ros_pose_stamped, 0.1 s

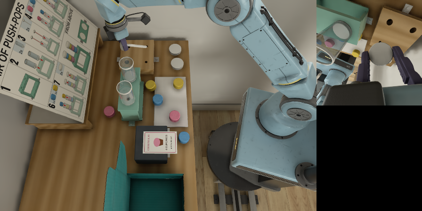R 664 -22 189, -14 10 -98, 69 -71 -17, 39. Base. Camera 393 413 813, 14 -37 -92, -96 -30 -2
pose: {position: {x: 0.6637, y: -0.0224, z: 0.1889}, orientation: {x: -0.922, y: -0.377, z: 0.049, w: 0.072}}
gripper: {position: 0.0395}
base: {forward: 0.0000, left: 0.0000, turn_left: 0.000}

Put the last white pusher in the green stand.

pose: {position: {x: 0.6474, y: -0.0054, z: 0.2262}, orientation: {x: -0.910, y: -0.400, z: -0.018, w: 0.112}}
gripper: {position: 0.0331}
base: {forward: 0.0000, left: 0.0002, turn_left: 0.000}
